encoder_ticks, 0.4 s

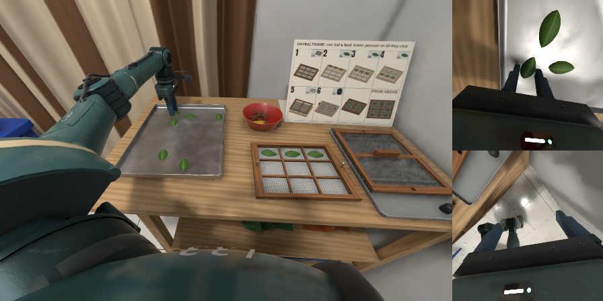R joints -27 125 24 106 118 -75 27, 418 -360 129, 0 0 -100, 0 -100 0, 110. L joints 79 52 -67 34 74 -92 -83, 530 581 21, 0 0 -100, -89 -45 0, 31. Torso joints 276. Base. Head 32 44. Camera 99 43 407, 61 38 -70, 53 -85 0
1738,3470,2318,3251,3393,1196,2360,110,2952,2639,1285,2433,2893,997,1107,31,276,0,0,2048,2411,2549

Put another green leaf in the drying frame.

1737,3471,2318,3251,3393,1196,2361,110,2941,2635,1291,2430,2891,1005,1158,40,276,0,0,2048,2410,2549
